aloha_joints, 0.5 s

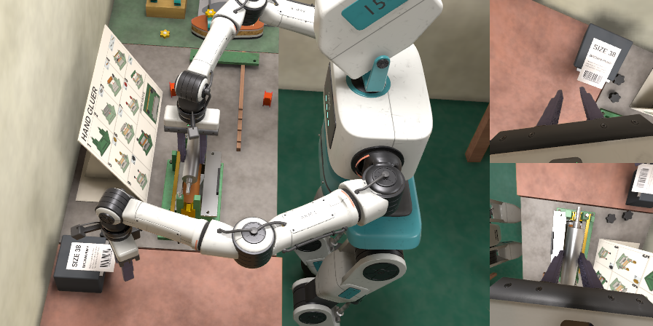R joints 106 5 -100 77 -72 87 -17, 469 22 193, -1 -1 -100, 100 -6 -1, 37. L joints 88 30 -86 49 -93 91 46, 618 301 115, 0 0 -100, 46 -89 0, 43. Torso joints 357. Base. Camera 407 1136 1616, -4 -61 -79, -100 -1 5
[1.533, 0.523, -1.509, 0.849, -1.618, 1.584, 0.800, 0.34, 1.858, 0.096, -1.738, 1.348, -1.259, 1.512, -0.296, 0.29, 0.357, 0.000, 0.000, 0.000]

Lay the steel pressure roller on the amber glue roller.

[1.533, 0.526, -1.508, 0.854, -1.618, 1.584, 0.802, 0.34, 1.848, 0.088, -1.736, 1.340, -1.270, 1.499, -0.319, 0.00, 0.357, 0.000, 0.000, 0.000]
